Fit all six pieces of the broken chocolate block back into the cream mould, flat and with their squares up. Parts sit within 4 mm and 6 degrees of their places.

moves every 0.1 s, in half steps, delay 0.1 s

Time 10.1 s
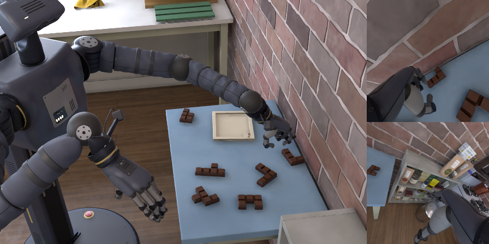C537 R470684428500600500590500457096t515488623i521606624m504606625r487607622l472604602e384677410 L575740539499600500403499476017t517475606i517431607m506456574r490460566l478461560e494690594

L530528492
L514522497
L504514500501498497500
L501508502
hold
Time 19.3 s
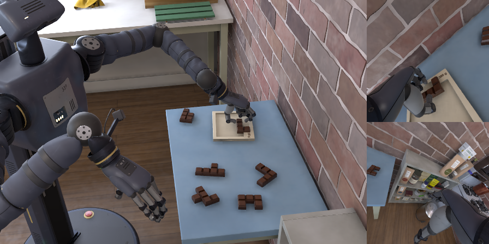C537 R470684429500600500590500457096t515488623i521606624m504606625r487607622l472604602e384677410 L547744581511599498401511503017t517475606i517430608m506457573r490460563l478461557e472684649

L500484468501516502500r500500502l500500502
L499482438501530502500
L498482411501544502500
L499486393501554502500
L500490387502556503500e541502447
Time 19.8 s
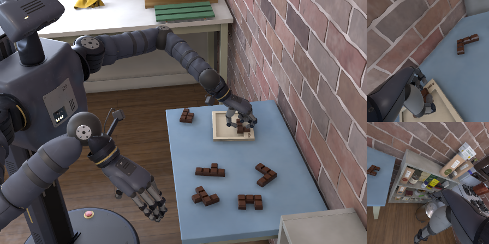C537 R470684429500600500590500457096t515488623i521606624m504606625r487607622l472604602e384677410 L546741566508600497405509529017t517475606i517430608m506457574r490460566l479461560e475685645

L499492385502558503500
L499494385501558502500
L497498386501558502500
L497500386501558502500
L498500384503558501500
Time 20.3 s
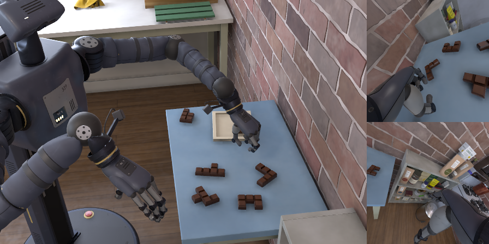C537 R470684429500600500590500457096t515488623i521606624m504606625r487607622l472604602e384677410 L546739535503600496434505575017t517475606i517430608m506457574r490460566l479461560e487686626

L498502384503558501500
L498506384503558501500
L498508388504556500500
L497510398503552498500
L500512410501546497500
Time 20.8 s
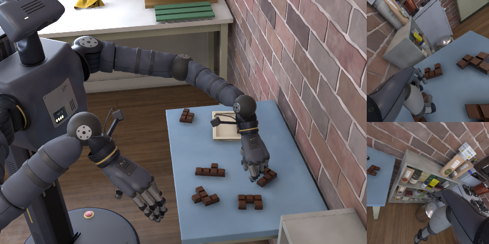C537 R470684429500600500590500457096t515488623i521606624m504606625r487607622l472604602e384677410 L545741504499600499481501598017t517475606i517430608m506457574r490460566l479461560e494690594

L500516431502536499500
L500518452502524499500
L500518475501514497500
L501514493
L503508501
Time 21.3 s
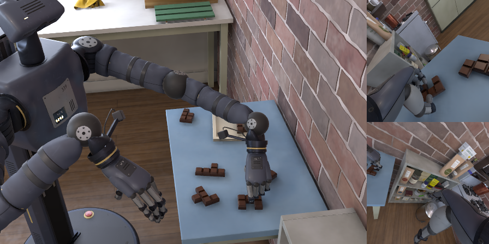C537 R470684428500600500590500457096t515488623i521606624m504606625r487607622l472604602e384677410 L544745489500600500506500600017t517475606i517430608m506457574r490460566l479461560e490689564

L503504501
hold
L500500500
hold
hold
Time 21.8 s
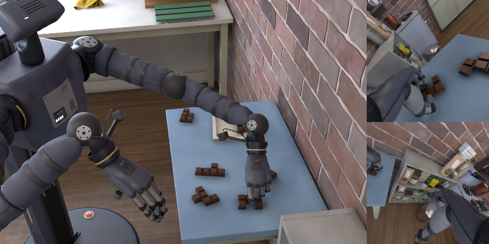C537 R470684428500600500590500457096t515488623i521606624m504606625r487607622l472604602e384677410 L544746489500600500506500600017t517475606i517430608m506457574r490460566l479461560e489690563

hold
hold
L499506503
L499512503
L501518502
L500522500
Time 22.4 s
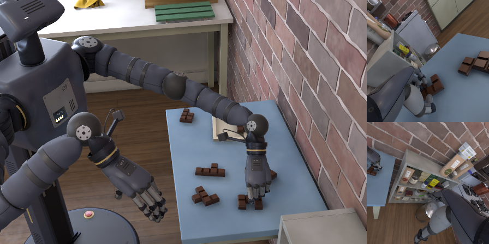C537 R470684428500600500590500457096t515488623i521606624m504606625r487607622l472604602e384677410 L545747490500600500506500600017t517475606i517430608m506457574r490460566l479461560e489690564

L500520500
L500512500
L500504500
hold
hold
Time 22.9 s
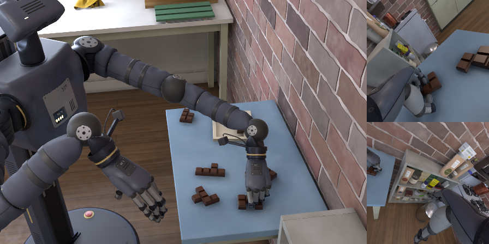C537 R470684429500600500590500457096t515488623i521606624m504606625r487607622l472604602e384677410 L545751490500600500506500600017t517475606i517430608m506457574r490460566l479461560e488692561

Lt501495500i500506499
hold
hold
Lt500499500m500500501
Lt500500499i501502499m500499500
Lt500497498i501505497m500500497r500500497l500500498
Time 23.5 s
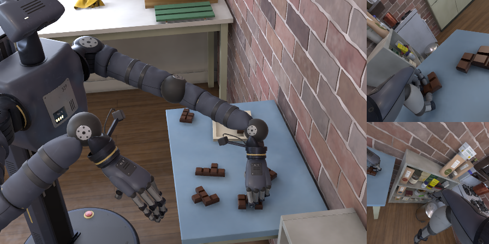C537 R470684428500600500590500457096t515488623i521606624m504606625r487607622l472604602e384677410 L545751490500600500506500600011t517472606i517435608m506457574r490460566l479461560e488692561

Lt500495498i501507497l501500497
Lm500500497r500500497
L500496500t501493498i501508498m500500497r500500497l501499497
L500492500m500500497r500500497
L500480500i502509497m500500497l500500498
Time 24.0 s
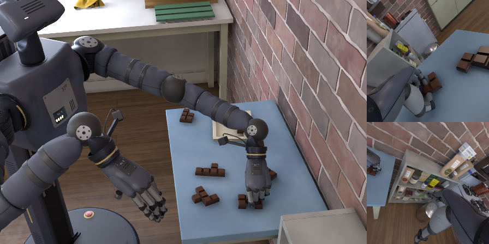C537 R470684428500600500590500457096t515488623i521606624m504606625r487607622l472604602e384677410 L545751490500600500506500600010t518471606i518436608m506456570r490460562l479460556e488692561

L498466501t500492496m500500497r500500497l500500498
L498460508500496500500e519484537
L496468521501490502500m500500497r500499497l500499498
L493476541501480502500
L490482559500470500500
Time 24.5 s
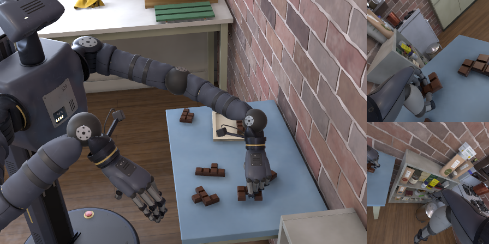C537 R470684428500600500590500457096t515488623i521606624m504606625r487607622l472604602e384677410 L544743493500600501500499600010t518471607i519436609m506456565r490459558l479460553e491689570

L486482572498464501500m500499498r500499498l500499499
L480482585498456501500
L476484599500448500500
L475486606498444501500t501493497r499499499l500499499
L475488609499444503500
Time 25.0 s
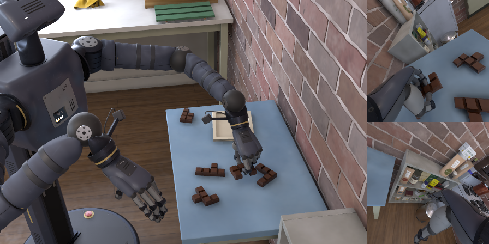C537 R470684428500600500590500457096t515488623i521606624m504606625r487607622l472604602e384677410 L540739516501600500461500592010t518471607i519436609m506455563r490458556l478459551e494687604

L475494609499442503500
L476496608501442502500e462482595
L478498607501442502500e461482582
L478498607501442502500
L477502610501442502500
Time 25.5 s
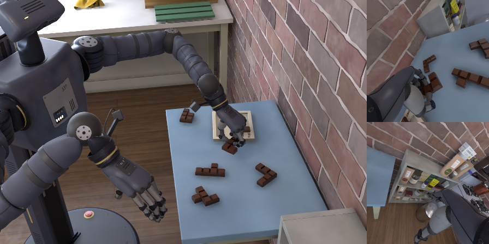C537 R470684429500600500590500457096t515488623i521606624m504606625r487607622l472604602e384677410 L534737545501600500419501558010t518471607i519437609m506455563r490457556l478458551e484683633

L477504610501444502500
L479510604501446502500
L482514598501448502500
L487518574501460502500
L490520547501474502500
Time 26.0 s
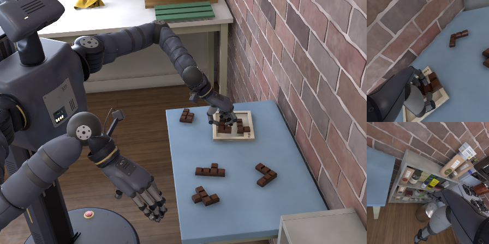C537 R470684429500600500590500457096t515488623i521606624m504606625r487607622l472604602e384677410 L528739573501600499401501512010t518471607i519437609m506455563r490457556l478458551e472681650

L495520524501486502500
L499518507
L500512500
hold
hold
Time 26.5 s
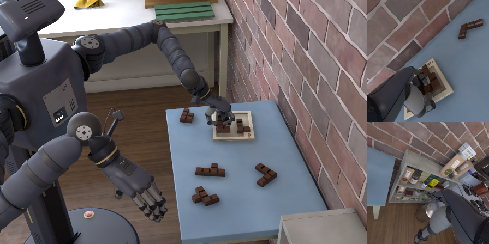C537 R470684429500600500590500457096t515488623i521606624m504606625r487607622l472604602e384677410 L527744578500600499400500504010t518471607i519437609m506455563r490457556l478458551e469681652

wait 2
L500506500
L501514502501500497500
L501516502
L500514500499500498500
L500512500
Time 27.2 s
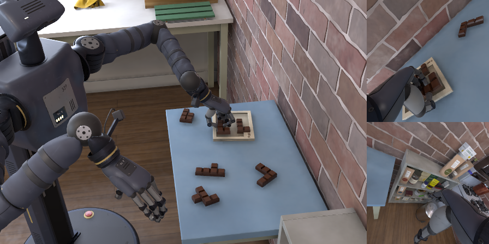C537 R470684429500600500590500457096t515488623i521606624m504606625r487607622l472604602e384677410 L528746578501600500400501504010t518471607i519437609m506455563r490457556l478458551e469682652

L498512501
L496512498
L494510494
L495504496
L497500499
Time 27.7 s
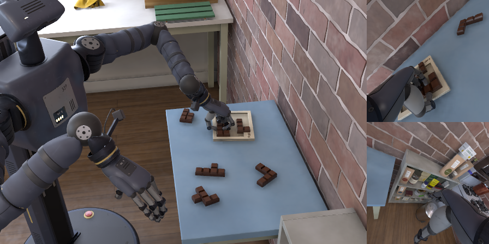C537 R470684429500600500590500457096t515488623i521606624m504606625r487607622l472604602e384677410 L527750577502600499400502504010t518471607i518437609m506455563r490457556l478458551e470683651

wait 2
Lt500496499i500505498
Lt500501500i500501500
L497496499t500502500i500499500
L498496501t500503501i500497500
L500492500t500504500i500496499
L500486500
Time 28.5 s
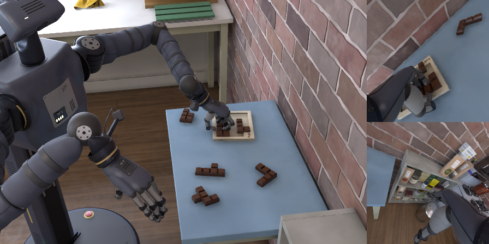C537 R470684429500600500590500457096t515488623i521606624m504606625r487607622l472604602e384677410 L527749577501600499400501504014t518473607i518434609m506455563r490457556l478458551e469683651

L500478500i500497499m500501503r500501502l500501501
L500474500i499498500m500500506r500502506l501502505
L500482500t499500500i499499500m500500506r500501505l500501503
Li499500500m500500506r500501503l501502505
Lm500500505r500501505l500500503
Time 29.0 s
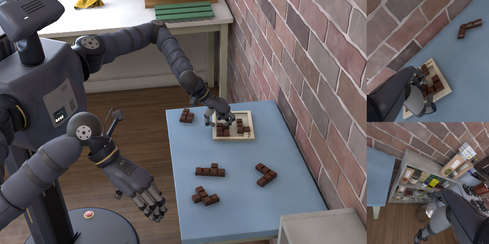C537 R470684429500600500590500457096t515488623i521606624m504606625r487607622l472604602e384677410 L527744577502600499400502504018t518476607i517430608m506456569r490459560l478459554e469682652

Lm500501505
L499498498t499504500i499496500r500500504l500500502
L497490486500506500500t498512504i498488504
L493480467500514500500t498515511i498481515
L487474436500526500500t499520516i499481516r500500501l501500501e526494473
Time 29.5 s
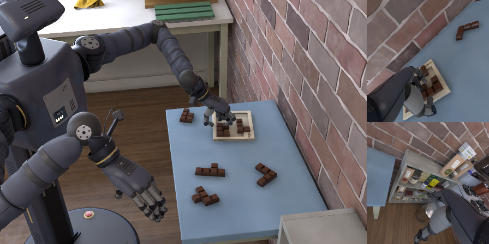C537 R470684429500600500590500457096t515488623i521606624m504606625r487607622l472604602e384677410 L526743575502600499400502507028t516483609i516423611m506457574r490460565l478460558e469682652

L479474406500536500500t502516513
L476478389500542500500t501510507i501493504
L475484383501546502500t500504502i500497501l500501501
L476486380500546500500
L473488380500546500500t499501500
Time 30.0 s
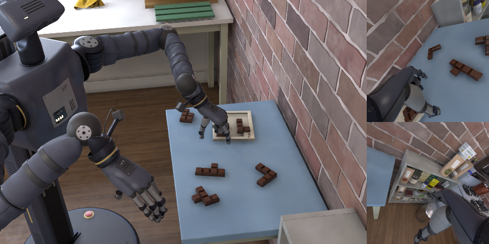C537 R470684428500600500590500457096t515488623i521606624m504606625r487607622l472604602e384677410 L520737548501600500409501542056t516501625i515404626m506457574r490460566l478461559e479683640

L473494380500548500500e543504422
L474496381498548501500e539502415
L474498381498546501500e535504411
L474502381500546500500e530506407
L475508388500544500500e524504408
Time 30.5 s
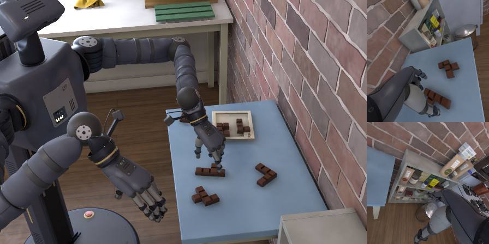C537 R470684429500600500590500457096t515488623i521606624m504606625r487607622l472604602e384677410 L513736515500600500436500577057t515502625i515405625m506457574r490460566l478461560e491685618

L477514398498540501500
L483518425497530499500
L490520455499518498500
L496516481500508500500
L498512497
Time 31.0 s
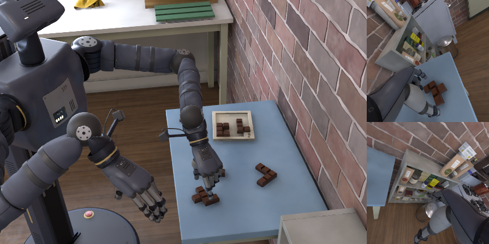C537 R470684428500600500590500457096t515488623i521606624m504606625r487607622l472604602e384677410 L509740495500600501460500592057t515502625i515405625m506457574r490460566l478461560e495687598

hold
L501504502
hold
hold
hold
L500504500
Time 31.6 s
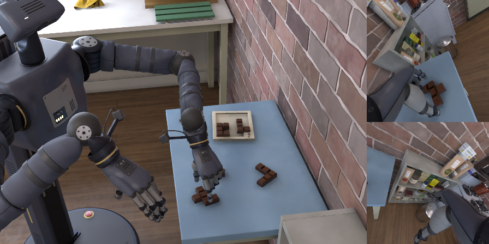C537 R470684428500600500590500457096t515488623i521606624m504606625r487607622l472604602e384677410 L509742495500600500460500592057t515502625i515405625m506457574r490460566l478461560e494688597

L500512500
L500522500
L500526500
L500522500
L500514500
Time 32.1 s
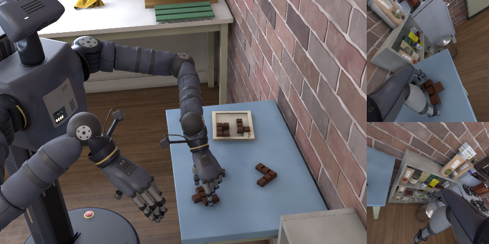C537 R470684428500600500590500457096t515488623i521606624m504606625r487607622l472604602e384677410 L509746495500600500460500592057t515502625i515405625m506457574r490460566l478461560e494690597

L500506500
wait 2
Lt500497500i500504500
Li500505500
Lt500497500
Lt500497500i500505496
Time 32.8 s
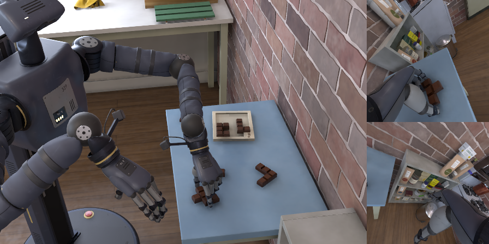C537 R470684428500600500590500457096t515488623i521606624m504606625r487607622l472604602e384677410 L509748495500600500460500592052t515500625i515409625m506457574r490460566l478461560e494691597

Li500505494
Lt500497499i500505493
Lt500497500i500502502
Lt500491501i501507505m500500498r500500497l501499498
Lt500486501i501512504m500500497
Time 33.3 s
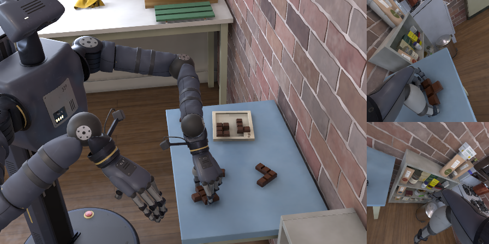C537 R470684428500600500590500457096t515488623i521606624m504606625r487607622l472604602e384677410 L509748495500600500460500592049t515498624i515412622m506457574r490460566l478461560e494691597

Li501514501m500500497r500500497l501499497
Lt500485500i501515496m500500497r500500497l501500497
L500494500m500500497r500500497
L500486500t501485500i501514496m500500497r500500497l500500498
L500472500i501513498m500500497r500500497l500500498
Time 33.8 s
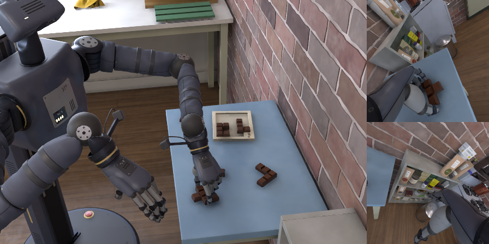C537 R470684428500600500590500457096t515488623i521606624m504606625r487607622l472604602e384677410 L509747495500600500460500592047t515497625i515414622m506457569r490460561l479460555e494691597

L499464503
L504468516500502500500m500500497r500499497l500499498
L513482534500504500500
L525488564500510500500m500500497l500499498e495482560
L535488590500516500500
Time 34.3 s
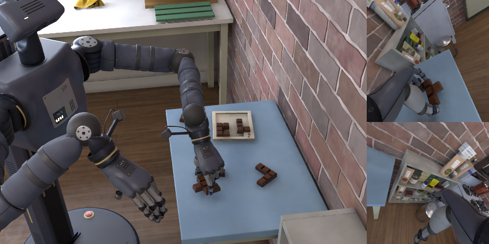C537 R470684428500600500590500457096t515488623i521606624m504606625r487607622l472604602e384677410 L510740500500600500462500593047t515497625i515414621m506457565r490459558l478459553e494688601

L542488610498518501500m500499498r500499499l500499498
L541490617498518501500
L544492618500518500500
L546494617500518500500m500499499r500499499
L546494617500520500500e467490567
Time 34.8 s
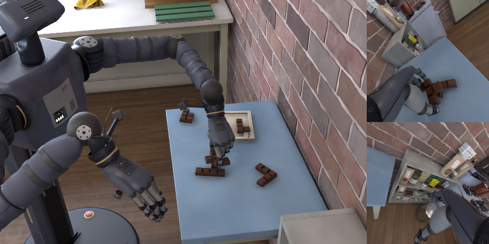C537 R470684429500600500590500457096t515488623i521606624m504606625r487607622l472604602e384677410 L523737533500600499480501598048t515497625i515414621m506456563r490458556l478458551e486685629

L545496619501520502500e470488556
L545498619503520501500
L543500616502520499500
L542500610500518500500
L540504602500516500500
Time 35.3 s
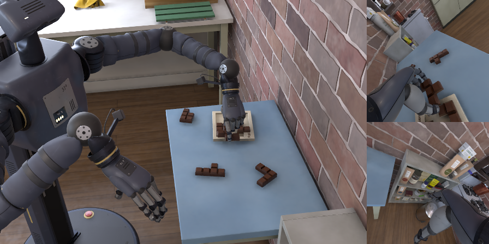C537 R470684429500600500590500457096t515488623i521606624m504606625r487607622l472604602e384677410 L534737561500600500496500600048t515497625i515414621m506455562r490458556l478458550e480683639

L529506575500512500500
L517508546502508499500
L506510519
L501514506
L500510500
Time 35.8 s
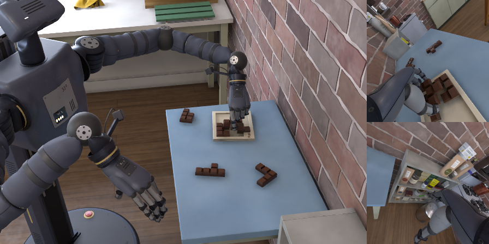C537 R470684429500600500590500457096t515488623i521606624m504606625r487607622l472604602e384677410 L539739576500600500504500600048t515497625i515414621m506455562r490458556l478458550e478684642

hold
hold
L500500500
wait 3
L498500497504502500500
L499502494508502498500
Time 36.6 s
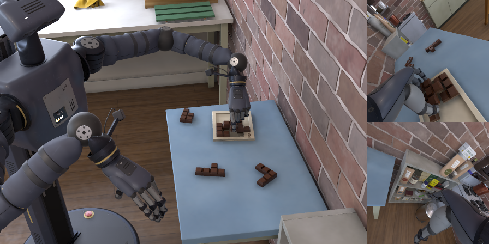C537 R470684429500600500590500457096t515488623i521606624m504606625r487607622l472604602e384677410 L540741576500600501504499600048t515497625i515414621m506455562r490458556l478458550e478685642

L499506494
L499510498e502494499
L498512501
L500510500
L499508498
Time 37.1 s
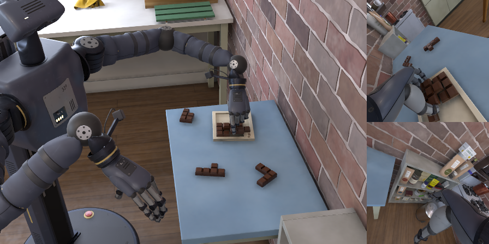C537 R470684429500600500590500457096t515488623i521606624m504606625r487607622l472604602e384677410 L539743575501600504505496600048t515497625i515414621m506455562r490458556l478458550e479684641

L500506500
L499506503
L498504504500498500500
L497504502
L498504501
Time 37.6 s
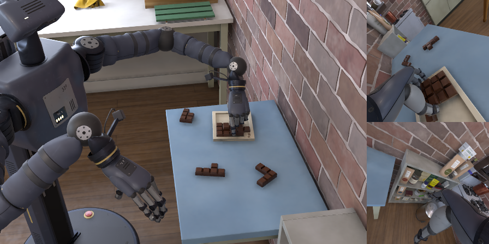C537 R470684429500600500590500457096t515488623i521606624m504606625r487607622l472604602e384677410 L539744576501600504504496600048t515497625i515414621m506455562r490458556l478458550e478684641

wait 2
L500500500
hold
Lt501489500i501510499r500499500
Lt500496500i500503500r500499500
Lt500501500i500499501r500501500
Lt500502500i500498504r500501500
